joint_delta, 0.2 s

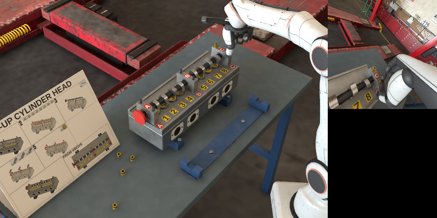R joints 60 13 96 -45 52 41, 325 -583 185, 0 0 -100, -12 -99 0, 2, tips 25 48 155, 26 80 157, 9 63 99, -14 59 88, -30 58 79. Torso joints 416. Base. Camera 478 805 1178, 5 -73 -68, -100 -7 0

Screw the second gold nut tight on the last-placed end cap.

R499501498499502499506t500495500i499504499m500500499r500500500l500500499 B500500500
